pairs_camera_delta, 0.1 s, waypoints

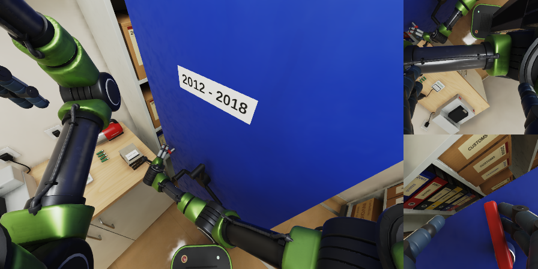R -239 97 895, 11 -64 76, 50 -63 -60, 71, tips 0 -44 145, 12 44 146, -12 44 147. L -255 2 167, 0 67 74, 3 74 -67, 126, tips 0 75 145, 12 -74 147, -12 -74 147. Camera 1205, 0 -67 -74

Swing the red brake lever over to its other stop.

R: position x=-1 y=+2 z=+2 rotation rx=-1.3 ry=+1.0 rz=-0.7 grip=-3 thumb thumb_x=+0 thumb_y=+0 thumb_z=-1 index index_x=+0 index_y=-4 index_z=+0 middle middle_x=+0 middle_y=-2 middle_z=+0 | L: position x=-1 y=+0 z=+0 rotation rx=+0.1 ry=+0.0 rz=+0.0
